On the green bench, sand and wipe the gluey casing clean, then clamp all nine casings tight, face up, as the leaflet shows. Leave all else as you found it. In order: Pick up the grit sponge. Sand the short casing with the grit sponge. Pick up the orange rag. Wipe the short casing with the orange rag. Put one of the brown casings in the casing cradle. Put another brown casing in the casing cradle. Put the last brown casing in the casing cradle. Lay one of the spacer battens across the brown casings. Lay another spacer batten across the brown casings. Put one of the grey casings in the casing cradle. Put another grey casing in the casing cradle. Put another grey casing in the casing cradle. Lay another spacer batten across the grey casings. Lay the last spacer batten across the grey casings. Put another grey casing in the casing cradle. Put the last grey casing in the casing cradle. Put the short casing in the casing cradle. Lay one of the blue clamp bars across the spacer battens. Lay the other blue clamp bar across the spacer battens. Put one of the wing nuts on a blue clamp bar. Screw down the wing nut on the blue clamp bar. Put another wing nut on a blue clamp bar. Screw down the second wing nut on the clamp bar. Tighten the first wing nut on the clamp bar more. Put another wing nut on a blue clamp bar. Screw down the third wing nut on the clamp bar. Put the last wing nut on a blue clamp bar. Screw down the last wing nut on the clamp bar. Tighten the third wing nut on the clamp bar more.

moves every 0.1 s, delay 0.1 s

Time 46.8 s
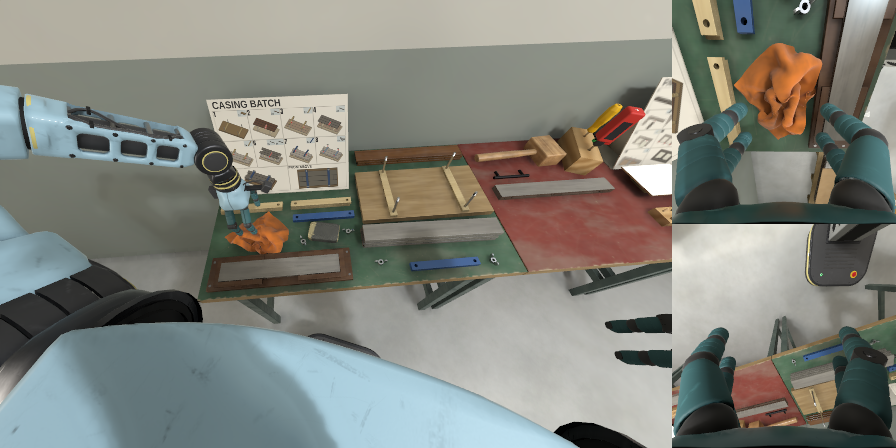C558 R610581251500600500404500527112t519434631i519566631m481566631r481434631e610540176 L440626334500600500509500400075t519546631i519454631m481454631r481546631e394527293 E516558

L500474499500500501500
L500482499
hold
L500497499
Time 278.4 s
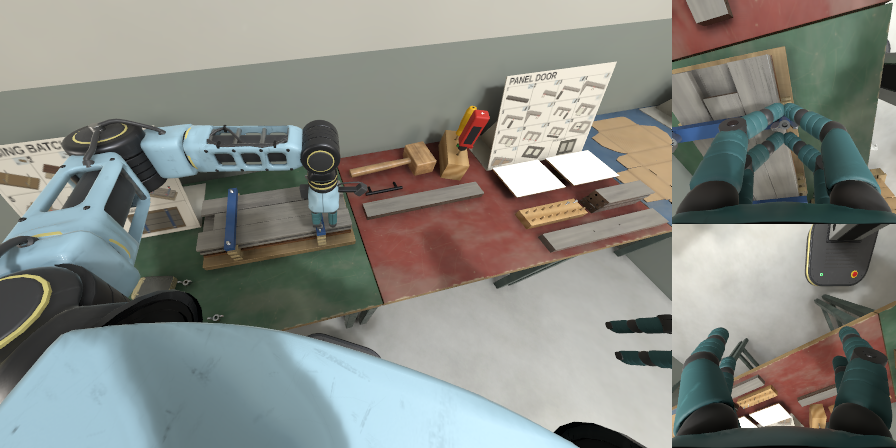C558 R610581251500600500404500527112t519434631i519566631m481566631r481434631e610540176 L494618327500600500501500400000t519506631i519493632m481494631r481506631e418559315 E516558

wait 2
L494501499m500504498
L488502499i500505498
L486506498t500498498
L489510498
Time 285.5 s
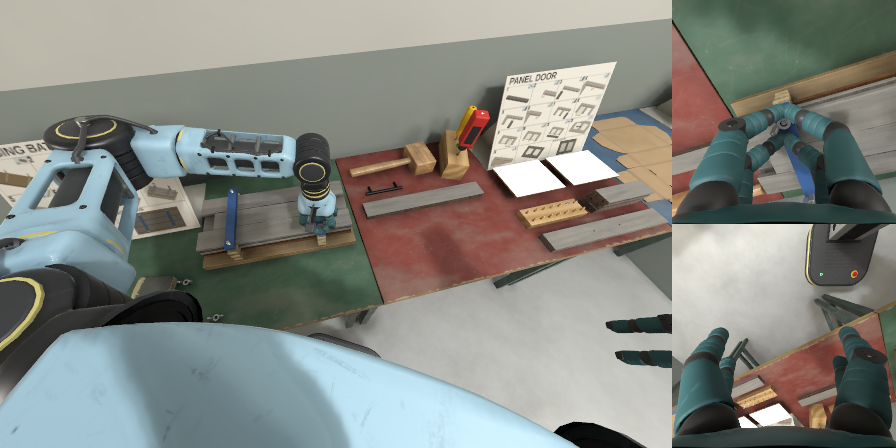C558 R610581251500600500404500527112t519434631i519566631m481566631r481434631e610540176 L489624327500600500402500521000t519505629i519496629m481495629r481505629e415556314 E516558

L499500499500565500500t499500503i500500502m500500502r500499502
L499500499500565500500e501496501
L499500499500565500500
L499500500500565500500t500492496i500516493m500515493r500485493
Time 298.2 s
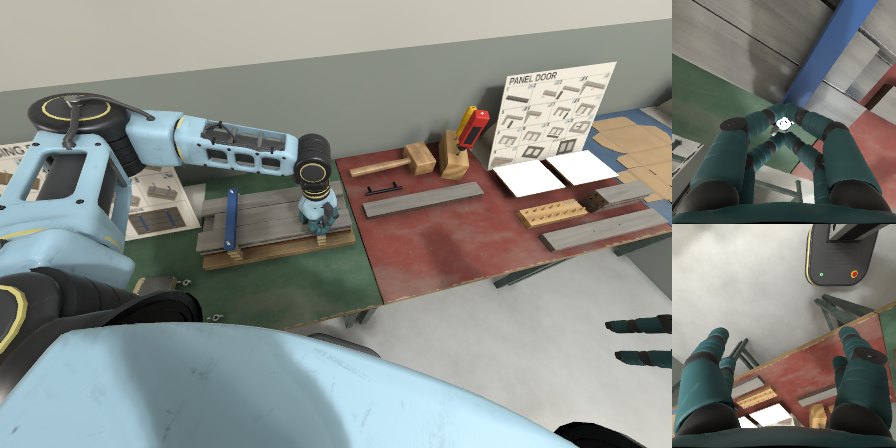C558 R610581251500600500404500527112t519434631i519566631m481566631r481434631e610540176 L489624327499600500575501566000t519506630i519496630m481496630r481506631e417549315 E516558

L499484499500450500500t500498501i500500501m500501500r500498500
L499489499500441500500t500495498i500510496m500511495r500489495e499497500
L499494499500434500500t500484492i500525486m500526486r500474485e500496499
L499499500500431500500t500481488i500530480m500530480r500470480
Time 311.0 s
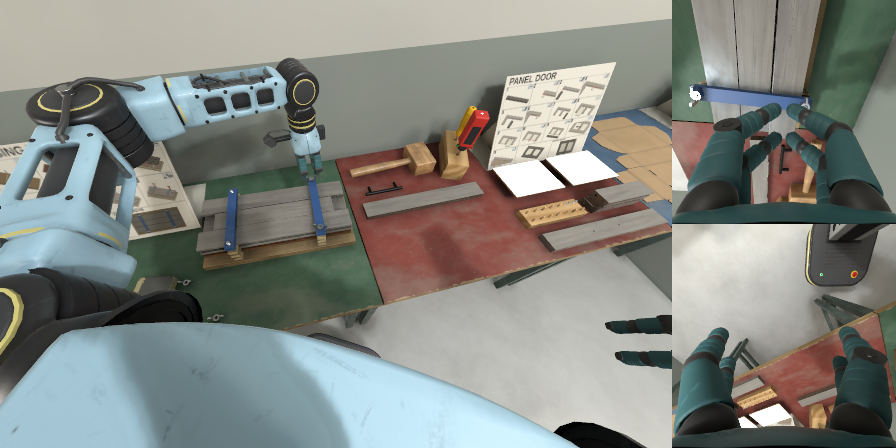C558 R610581251500600500404500527112t519434631i519566631m481566631r481434631e610540176 L482608360500600500469500595004t518510631i519490631m481490631r481510631e419546316 E516558

hold
L499499499500500500500
hold
hold
B499501500
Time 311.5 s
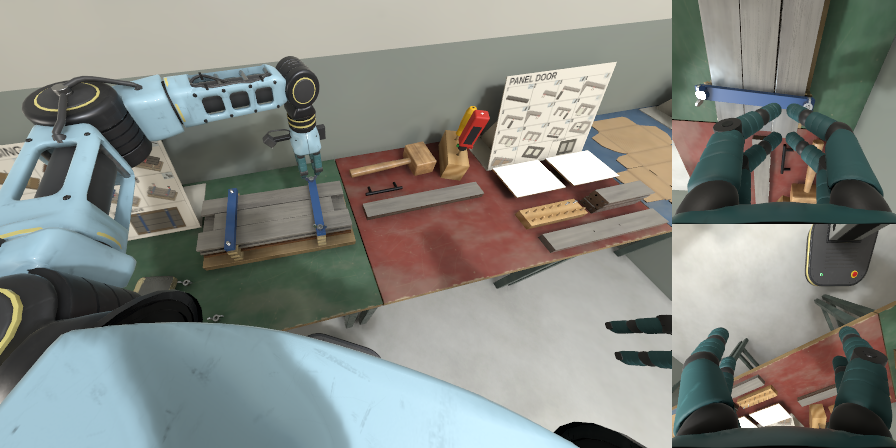C558 R610581251500600500404500527112t519434631i519566631m481566631r481434631e610540175 L482608360500600500469500595004t518510631i519490631m481490631r481510631e419546316 E516558

B497507500
B494516500
B491526500
B487536499
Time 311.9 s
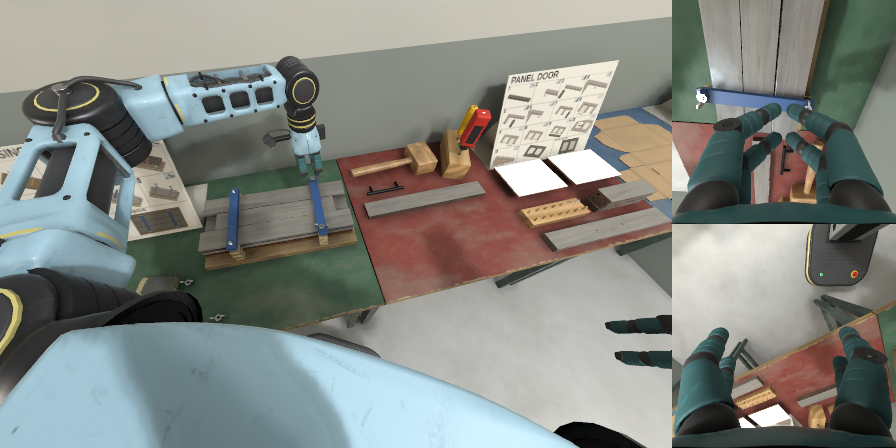C558 R610581251499600500404499527112t519434631i519566631m481566631r481434631e608540175 L481608359499600500469500595004t518510631i519490631m481490631r481510631e417546316 E516558

B484545499
B481552499
B479558500
B477562499
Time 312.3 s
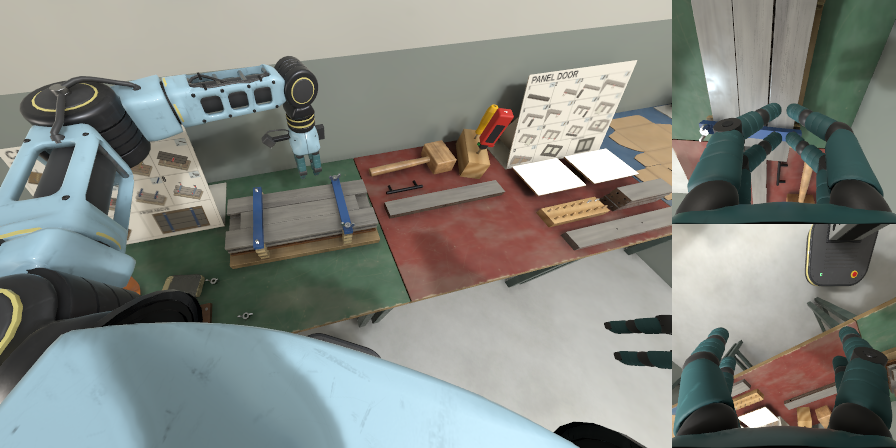C558 R610581251500600500404500527112t519434631i519566631m481566631r481434631e609540175 L481608359500600500469500595004t518510631i519490631m481490631r481510631e418546316 E516558

B476564499
B476565499
B477564499
B478561499
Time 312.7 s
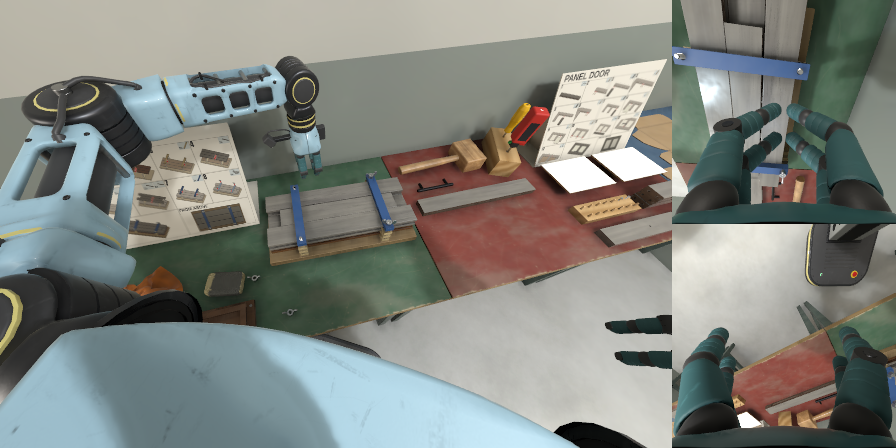C558 R610581251500600500404500527112t519434631i519566631m481566631r481434631e610540175 L482608360500600500469500595004t518510631i519490631m481490631r481510631e419546316 E516558

B479557499
B481551499
B484544499
B487535500
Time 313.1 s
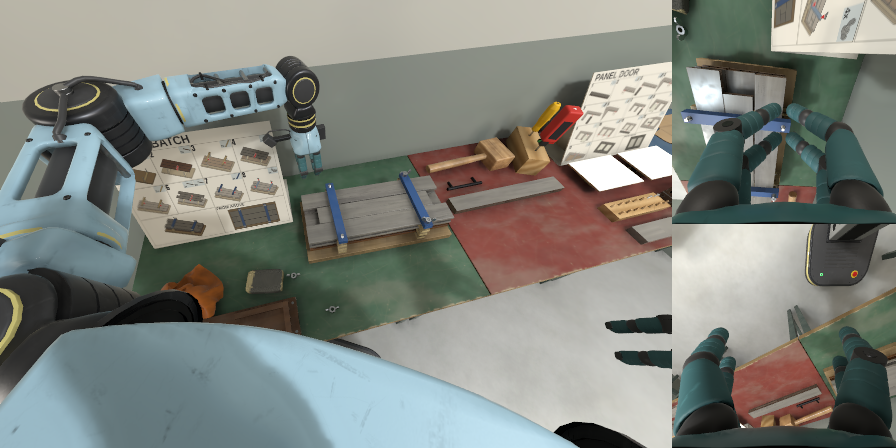C558 R610581251500600500404500527112t519434631i519566631m481566631r481434631e611540175 L482608360500600500469500595004t518510631i519490631m481490631r481510631e420546316 E516558

B490525500
B494515500
hold
hold
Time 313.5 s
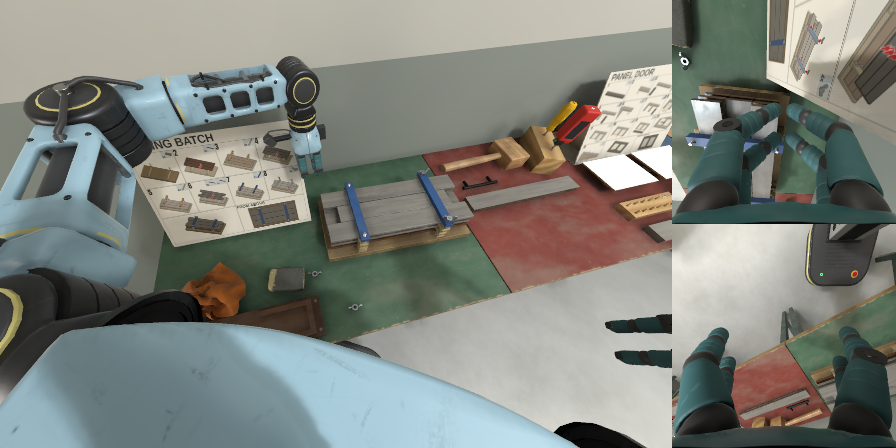C558 R611581251500600500404500527112t519434631i519566631m481566631r481434631e612540176 L483608360500600500469500595004t518510631i519490631m481490631r481510631e421546316 E516558

hold
hold
hold
hold
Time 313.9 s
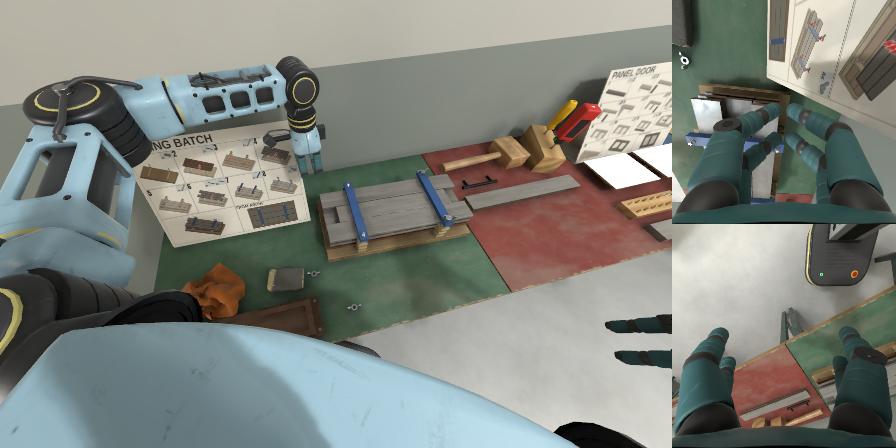C558 R610581251500600500404500527112t519434631i519566631m481566631r481434631e609540175 L482608360500600500469500595004t518510631i519490631m481490631r481510631e419546316 E516558

hold
hold
hold
hold
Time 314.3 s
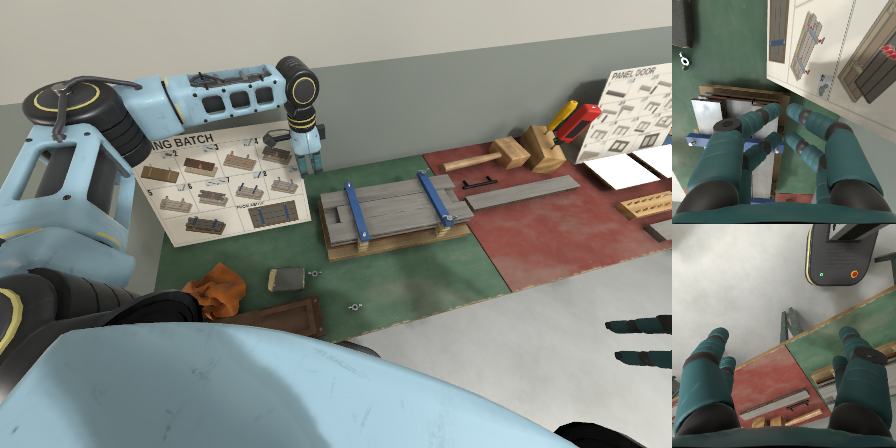C558 R610581251500600500404500527112t519434631i519566631m481566631r481434631e610540175 L482608360500600500469500595004t518510631i519490631m481490631r481510631e419546316 E516558

hold
L502503489t500503500i500498500m500497500r500503500
L507507478500501500500t500505500i500495500m500495500r500505500
L514512462
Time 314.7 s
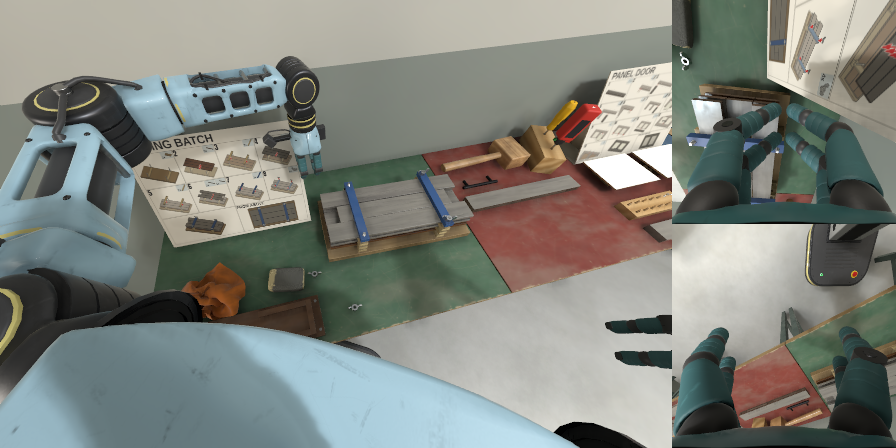C558 R610581251500600500404500527112t519434631i519566631m481566631r481434631e610540175 L482608359500600500469500595005t518511631i519489631m481490631r481510631e419546316 E516558

L518515450500501500500
L521518441500502500500
L522519438e502507501
L523520438499502499500e507506503
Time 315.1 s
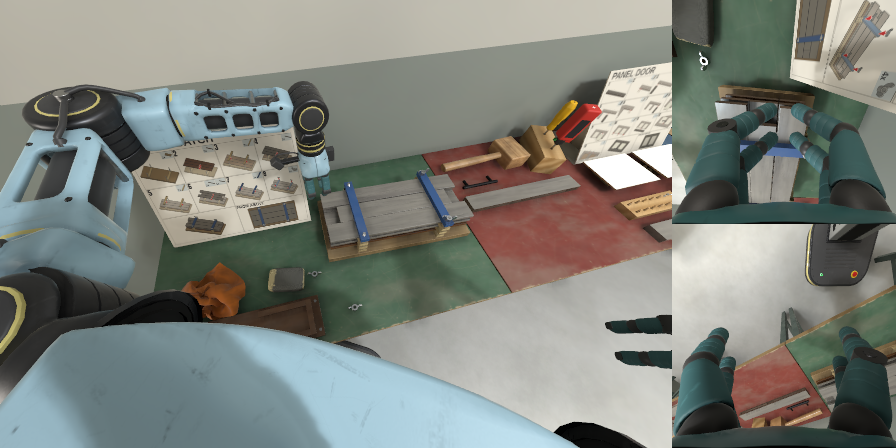C558 R610581251500600500404500527112t519434631i519566631m481566631r481434631e610540175 L488613344500600501471499596014t518515631i519485631m481486631r481515631e418548315 E516558

L523520438499502499500e514507505
L522520437e518509506
L522519437499502500500e522512507
L522520437499502500500e527512508
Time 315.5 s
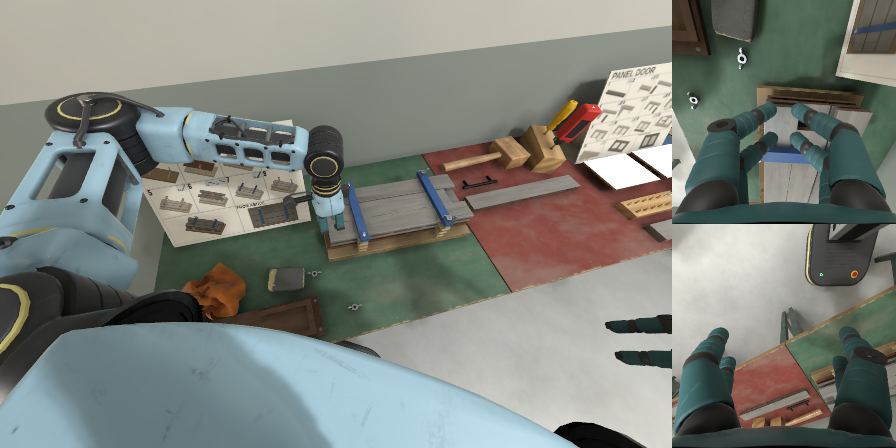C558 R610581251500600500404500527112t519434631i519566631m481566631r481434631e610540176 L496620323500600501473499596014t518515631i519485631m481485631r481515631e421550317 E516558

L523520438
L523520438499502499500
L522519438499502499500
L521520440499502499500
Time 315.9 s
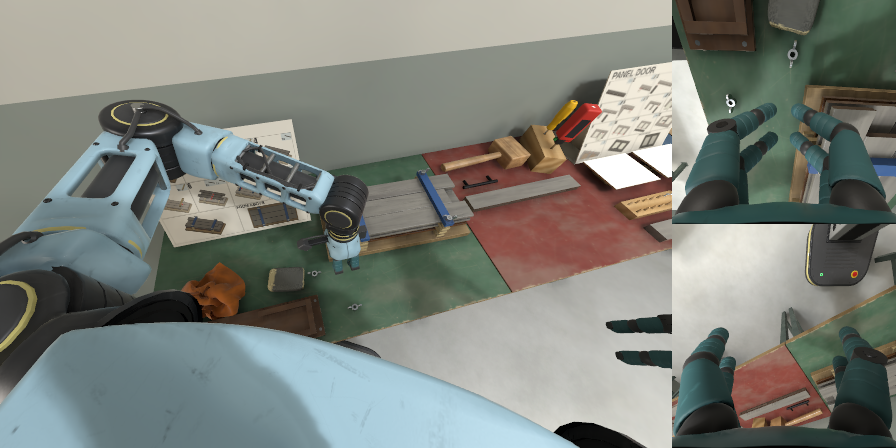C558 R610581251500600500404500527112t519434631i519566631m481566631r481434631e610540176 L504627301500600500475499597014t518515631i519485631m481485631r481515631e432555320 E516558

L519521445500502499500
L514523460
L508523476
L503517489
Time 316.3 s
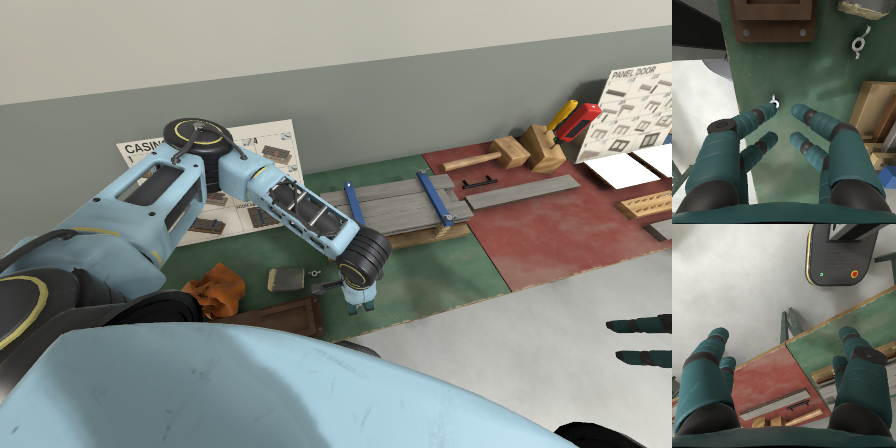C558 R610581251500600500404500527112t519434631i519566631m481566631r481434631e610540176 L511634283500600501477499597014t518515631i519485631m481485631r481515631e447562320 E516558

hold
L498502499
hold
hold
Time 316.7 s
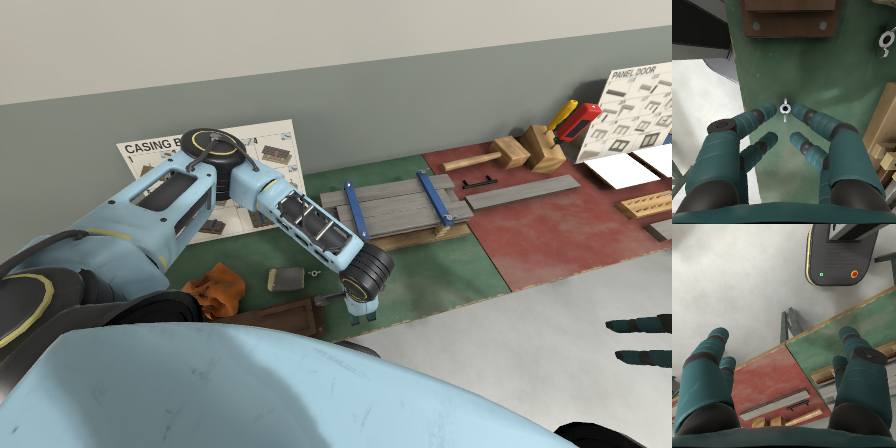C558 R610581251500600500404500527112t519434631i519566631m481566631r481434631e610540176 L512639280500600500477500597014t518515631i519485631m481485631r481515631e449565319 E516558

hold
hold
L499507501
L499515501499501501500
L499520501
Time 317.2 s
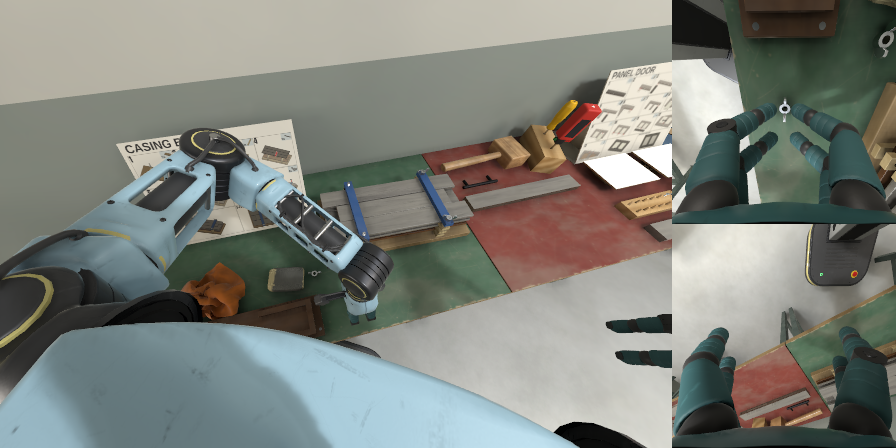C558 R610581251500600500404500527112t519434631i519566631m481566631r481434631e610540176 L512639280500600500477500597014t518515631i519485631m481485631r481515631e449566319 E516558

L499519501
L499518500
L498516500
L498511499
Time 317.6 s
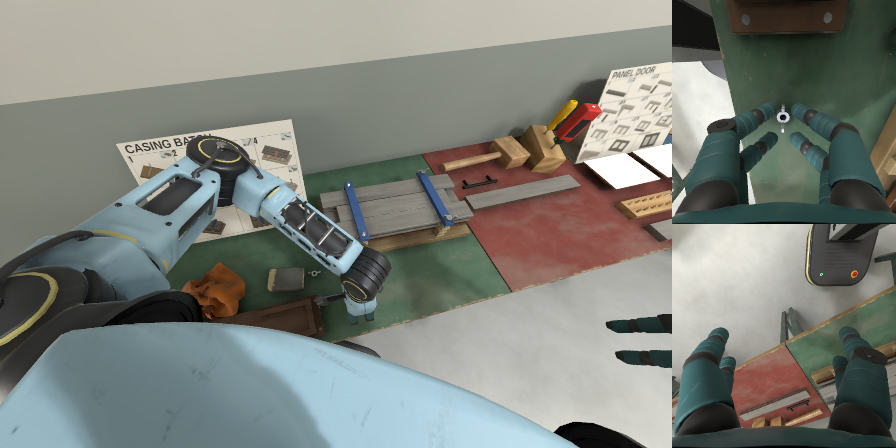C558 R610581251500600500404500527112t519434631i519566631m481566631r481434631e610540176 L512646281499600499478501598014t518515631i519485631m481485631r481515631e449569318 E516558

hold
hold
Lt500496500i500506500m500504500r500495500
hold
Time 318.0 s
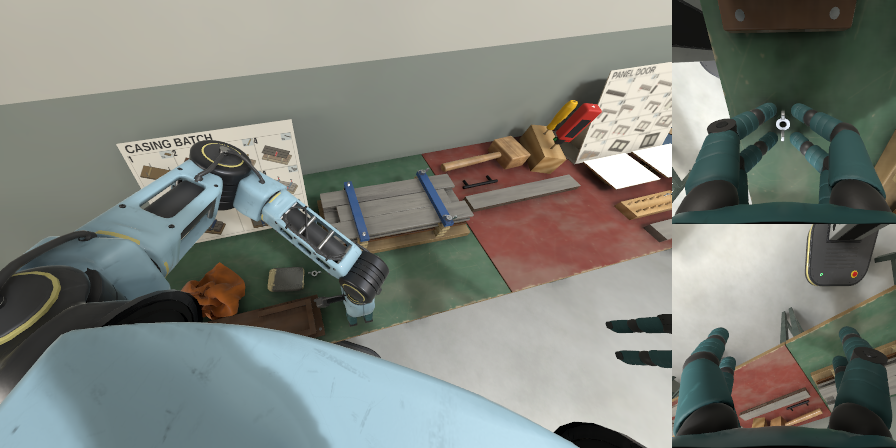C558 R610581251500600500404500527112t519434631i519566631m481566631r481434631e610540176 L512649281499600499478501598014t518515631i519485631m481485631r481515631e449570317 E516558

Lt500496500m500504500r500495500
Lt500496500i500506500m500505500r500495500
Lt500496500i500506500r500495500
Lt500496500m500505500r500495500
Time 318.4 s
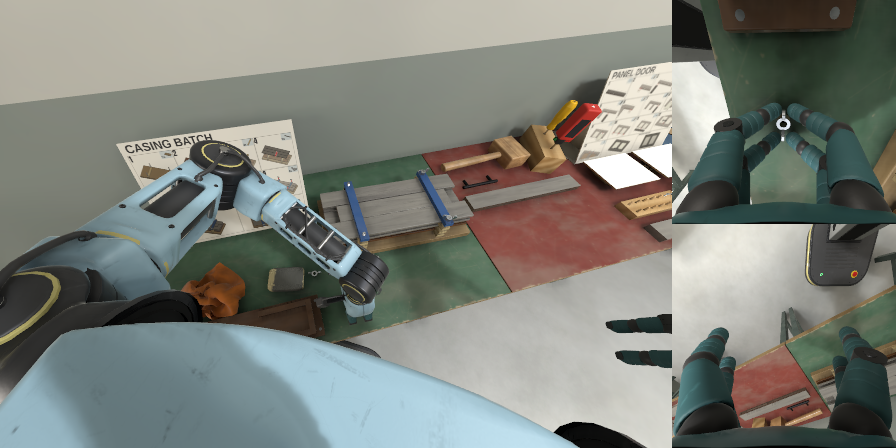C558 R610581251500600500404500527112t519434631i519566631m481566631r481434631e610540176 L512649281499600499478501598004t518510631i519491631m481490631r481509631e449570317 E516558

Lt500499499i500504498m500503499r500497499
Lt500495497i500510495m500509496r500491495
Lt500491495i500515491m500514492r500485492
Lt500490496i500516492m500515492r500484492
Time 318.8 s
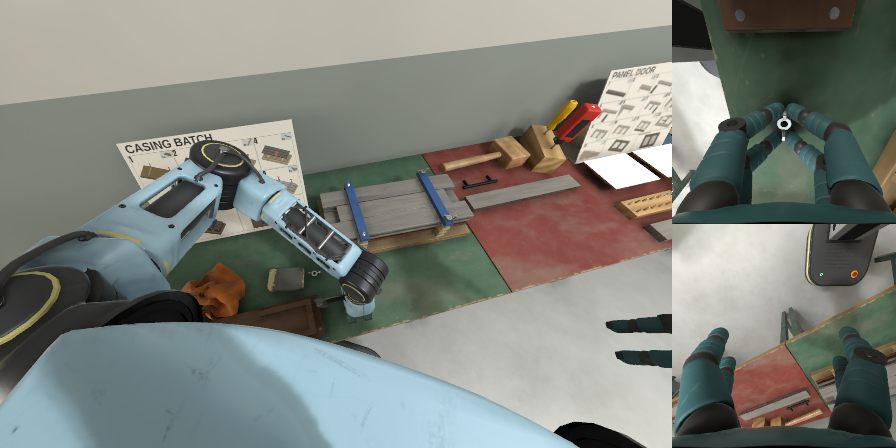C558 R610581251500600500404500527112t519434631i519566631m481566631r481434631e610540176 L512649281499600499478501598000t518509631i519493631m481491631r481508631e449570318 E516558

Lt500490496i500515492r500485492
hold
hold
L500488501
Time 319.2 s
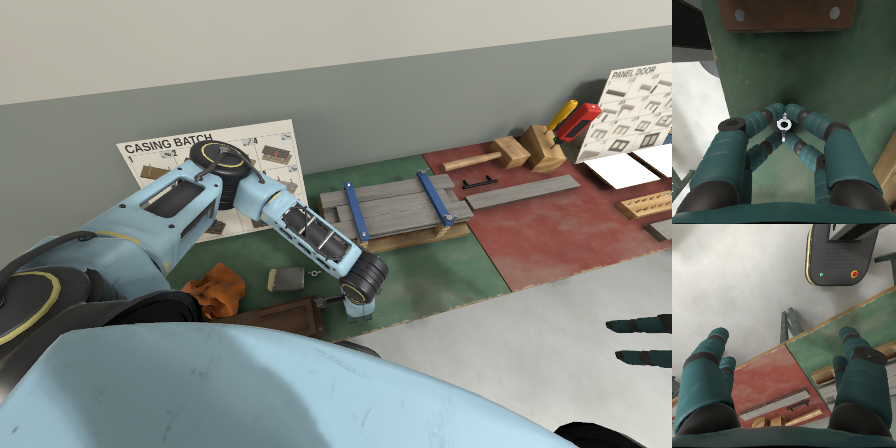C558 R610581251500600500404500527112t519434631i519566631m481566631r481434631e610540176 L512649281499600499478501598000t518508630i519494631m481492630r481507631e449570317 E516558

L499476504501500499500
L498464517
L497460531
L496458544e477467507
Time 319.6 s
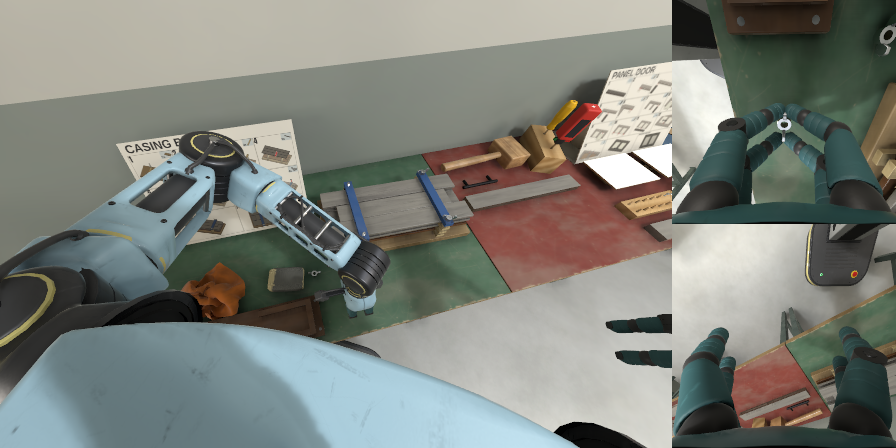C558 R610581251500600500404500527112t519434631i519566631m481566631r481434631e610540176 L512640284500600500478500598000t518508630i519494631m481492630r481507631e448567319 E516558

L495458552
L495459556
L495461558
L495466559
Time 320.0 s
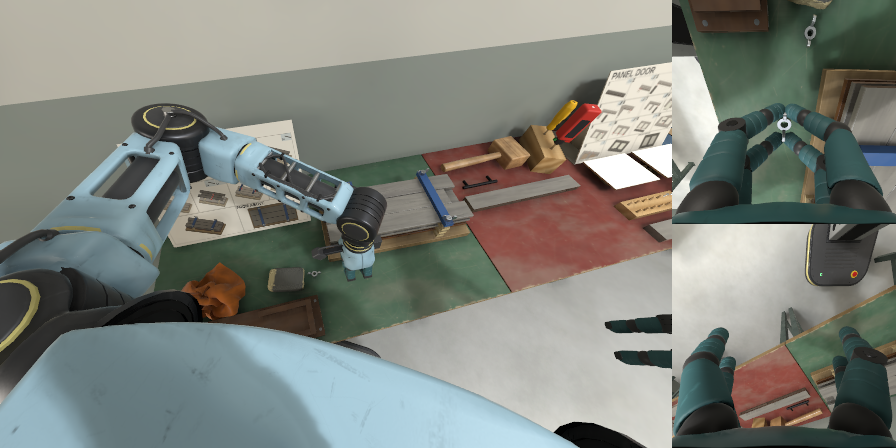C558 R610581251500600500404500527112t519434631i519566631m481566631r481434631e610540176 L511626302501600500478500598000t518508630i519494631m481492630r481507631e439556320 E516558

L495471562
L494479565
L494486568
L494495568e505497501
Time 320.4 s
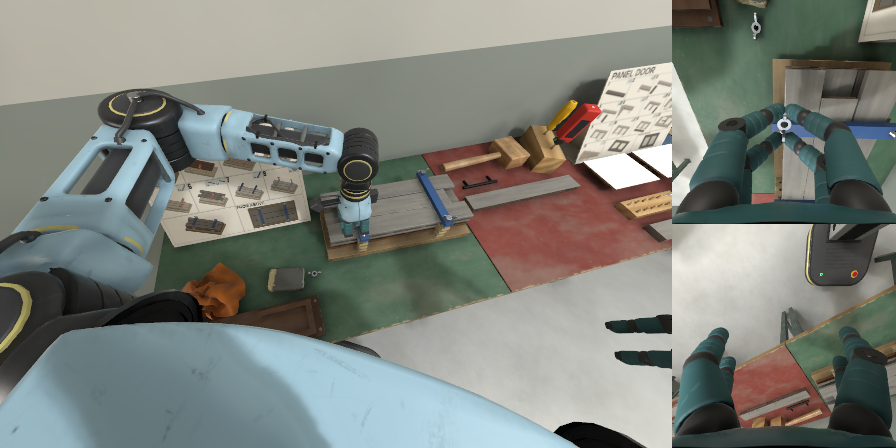C558 R610581251500600500404500527112t519434631i519566631m481566631r481434631e610540176 L509617324500600499478501598000t518508630i519494631m481492630r481507631e434551320 E516558

L494501568e508499501
L494505566e515503502
L494507562e518504502
L494509551
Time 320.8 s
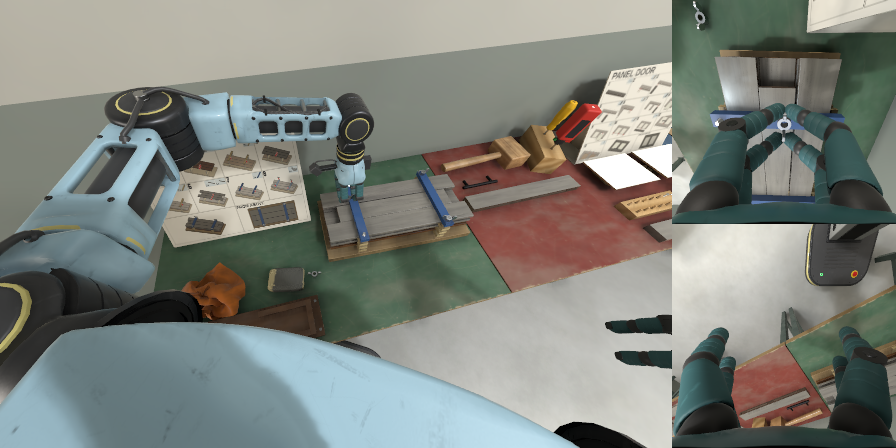C558 R610581251500600500404500527112t519434631i519566631m481566631r481434631e610540175 L508617347500600499478501598000t518508630i519494631m481492630r481507631e436551320 E516558

L495510538
L497507521
hold
hold
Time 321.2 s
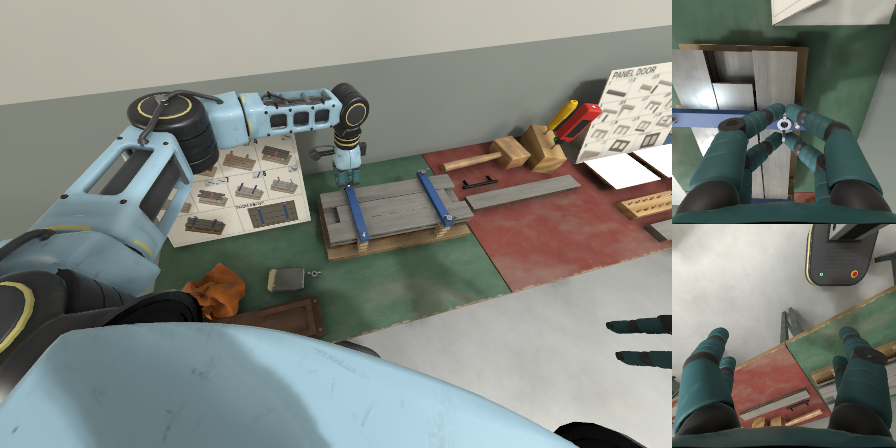C558 R610581251500600500404500527112t519434631i519566631m481566631r481434631e610540175 L506619360500600499478501598000t518508630i519494631m481492630r481507631e441552321 E516558

hold
hold
L499500500
hold
hold
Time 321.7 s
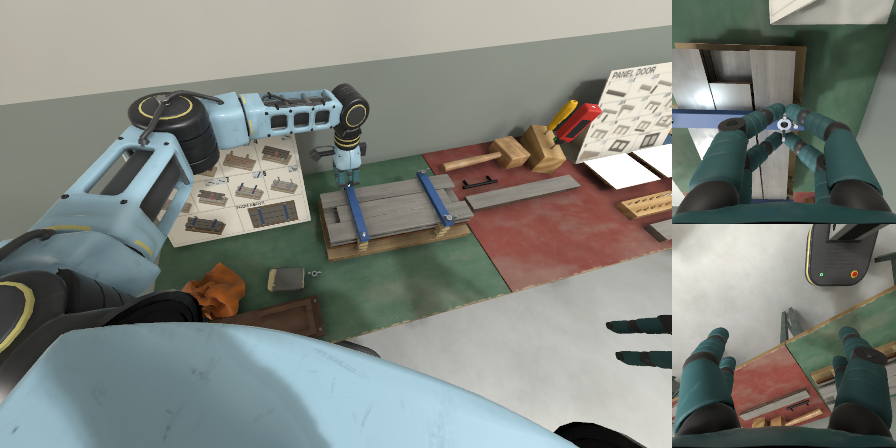C558 R610581251500600500404500527112t519434631i519566631m481566631r481434631e610540175 L506620360500600500478500598000t518508630i519494631m481492630r481507631e442552321 E516558

hold
L502500504
L505501510
L507503512
L506504511501500500500
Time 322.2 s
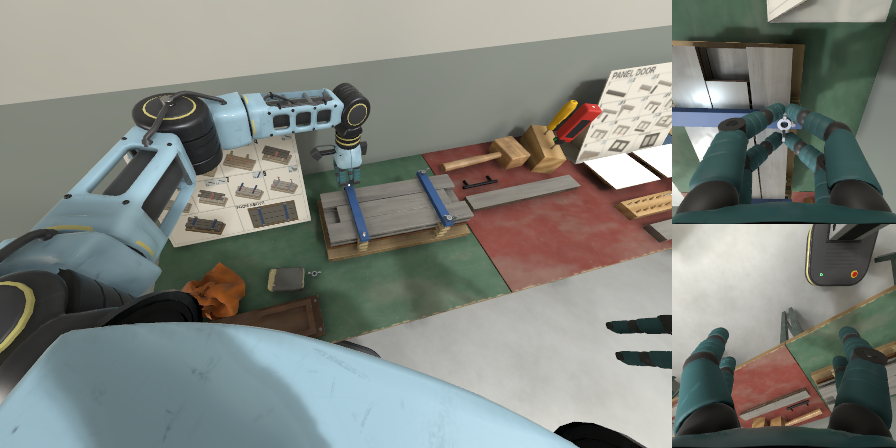C558 R610581251500600500404500527112t519434631i519566631m481566631r481434631e610540175 L507620362500600500478500598000t518508630i519494631m481492630r481507631e444553321 E516558

L504505507
L501505503
L499506500
L499506499
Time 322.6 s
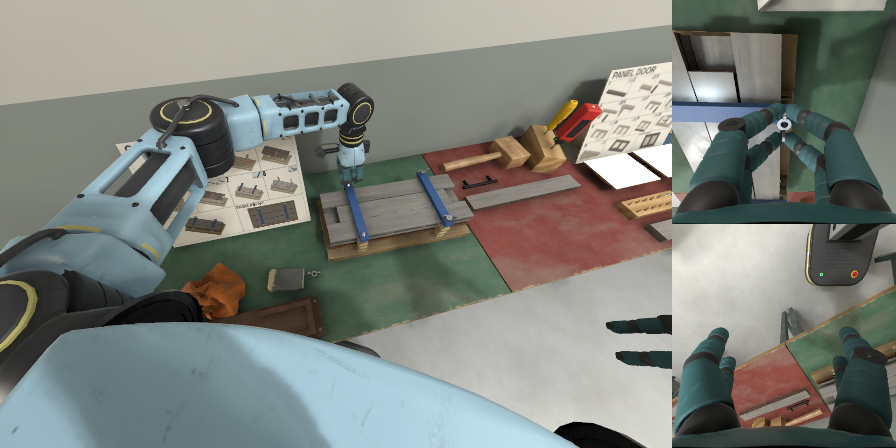C558 R610581251500600500404500527112t519434631i519566631m481566631r481434631e610540175 L509622365500600500478500598000t518508630i519494631m481492630r481507631e447554321 E516558

hold
hold
hold
Lt500495498i500507497m500508497r500492497
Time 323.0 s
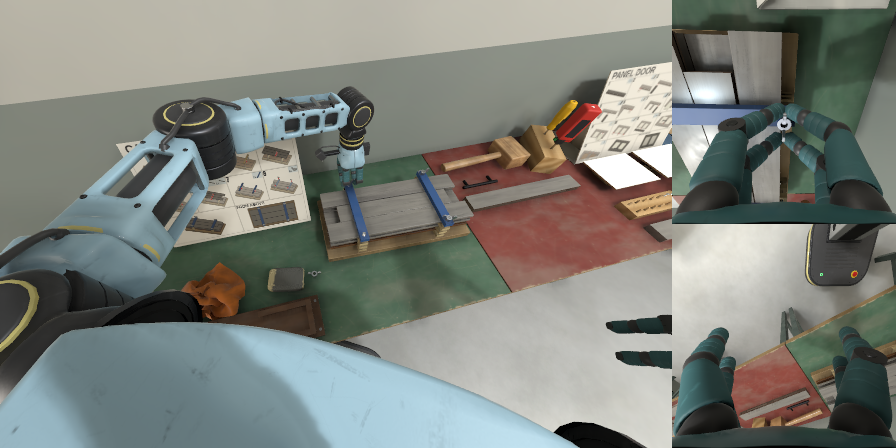C558 R610581251500600500404500527112t519434631i519566631m481566631r481434631e610540176 L509623365500600501478499598000t518509631i519493631m481491631r481507631e448555321 E516558

Lt500499500i500499500m500499500r500499500
Lt500502500i500498500m500498500r500502500
Lt500504500i500496500m500496500r500504500
Lt500504500
Lr500503500
Li500496500m500498500r500503500
Lr500503500
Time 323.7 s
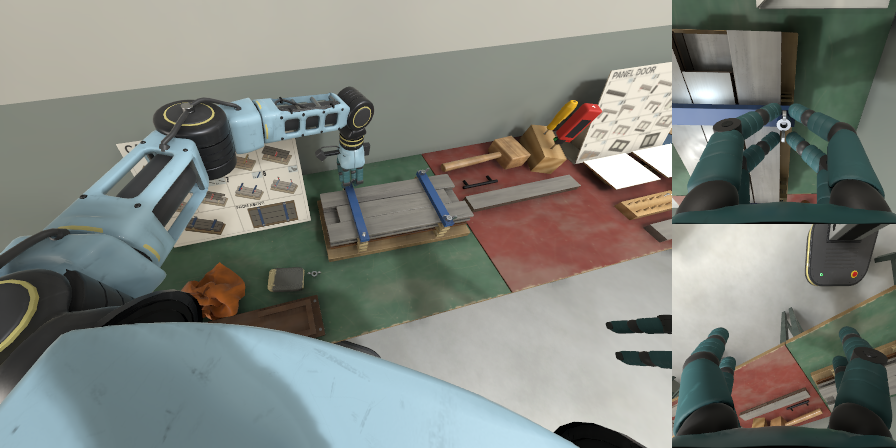C558 R610581251500600500404500527112t519434631i519566631m481566631r481434631e610540175 L509623365500600501478500598007t518513631i519489631m481488631r481511631e448555321 E516558

L498496499t500501500
L498490499m500499500
L498485500501500497500t500496500i500505500m500505500r500495500
L498484499502500491500m500505500r500495500
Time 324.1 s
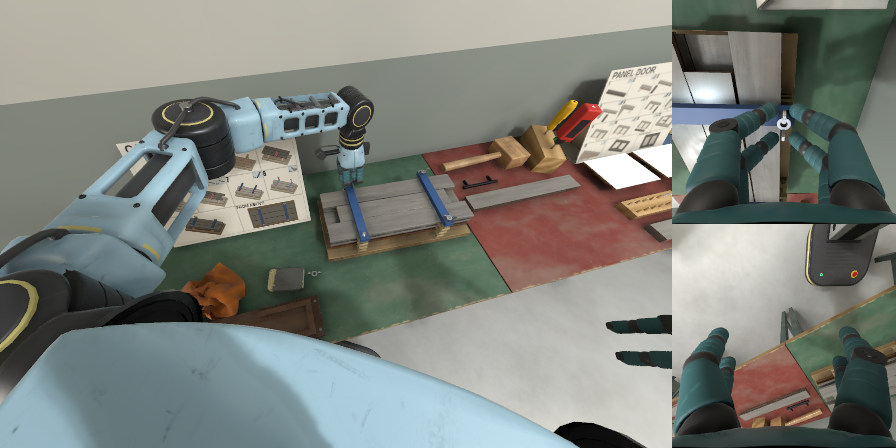C558 R610581251500600500404500527112t519434631i519566631m481566631r481434631e610540175 L509622365500600501478499598011t518514631i519486631m481487631r481513631e447554321 E516558

L504486497503500485500i500505500r500495500
L514490494504500482500t500496500i500505500m500505500r500495500
L521493492504500481500t500496500i500505500m500505500r500495500
L521494492504500481500t500496500e481506497
